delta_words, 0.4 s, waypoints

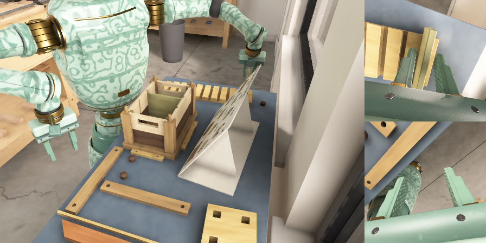R -344 527 560, -1 100 0, -74 -1 -67, 56. L 317 565 1125, 5 98 21, 97 -1 -22, 27. Base. Camera 682, 0 60 80, 100 0 0

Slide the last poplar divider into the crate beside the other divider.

R right 0 L down 1 tipaway 0 close 27
